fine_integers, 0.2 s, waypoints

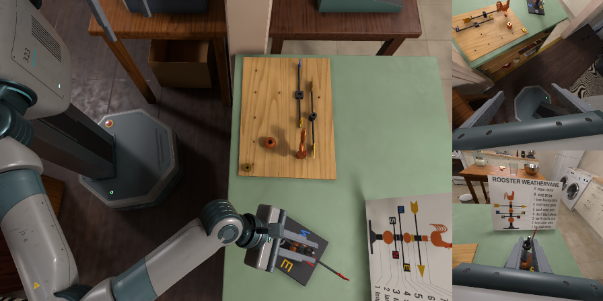R 719 -605 1045, 71 -34 -61, -43 -90 0, 22. L 358 58 1130, 7 -43 -90, -64 -71 29, 128. Base. Camera 571 -558 1780, -1 30 -95, 99 -15 -6
71892,-60478,104495,25925,-5789,12709,2235,35795,5775,112950,25760,-9080,2983,12800,0,0,0

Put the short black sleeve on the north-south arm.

71852,-60428,101320,25937,-5784,12709,0,35806,5790,112944,25754,-9083,2992,12800,-1,-2,2
